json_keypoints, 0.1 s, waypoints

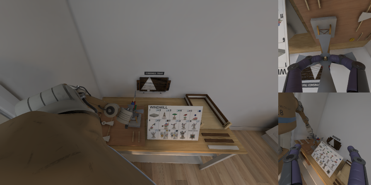R 382 -259 546, 5 100 -7, 95 -3 30, 126, tips 0 -74 146, 0 74 147. L 317 422 224, 48 42 -77, -64 76 1, 19, tips 0 20 130, 0 -16 131. Base. Head 48 41. Camera 70 62 814, 50 56 -66, 74 -67 0
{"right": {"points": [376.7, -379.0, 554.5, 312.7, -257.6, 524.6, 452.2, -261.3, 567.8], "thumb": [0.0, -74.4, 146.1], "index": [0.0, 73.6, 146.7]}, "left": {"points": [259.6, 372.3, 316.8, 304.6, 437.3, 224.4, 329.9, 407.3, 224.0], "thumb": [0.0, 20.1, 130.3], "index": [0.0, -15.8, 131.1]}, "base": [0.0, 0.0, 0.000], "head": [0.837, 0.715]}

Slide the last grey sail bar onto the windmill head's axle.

{"right": {"points": [376.3, -379.0, 554.6, 312.4, -257.6, 524.5, 451.8, -261.3, 567.8]}, "left": {"points": [260.7, 375.1, 317.2, 310.5, 434.5, 224.8, 326.4, 415.6, 224.5], "thumb": [0.0, 13.6, 126.8], "index": [0.0, -6.8, 126.8]}, "base": [0.1, -0.3, 0.000], "head": [0.825, 0.713]}
